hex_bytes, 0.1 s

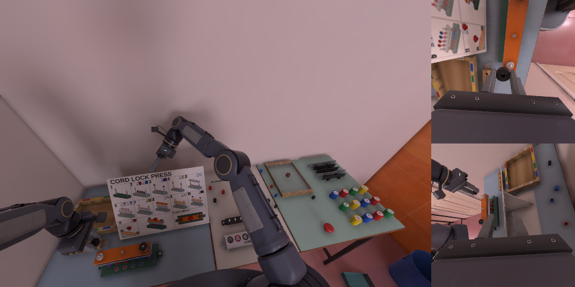R -276 522 463, -58 66 -48, -16 49 86, 36. L -433 625 198, 0 100 0, 19 0 -98, 28. Base. Camera 812, 0 64 77, 100 0 0

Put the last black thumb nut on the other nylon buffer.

800800800800800800ACD7E983C846800800800FFF800800800
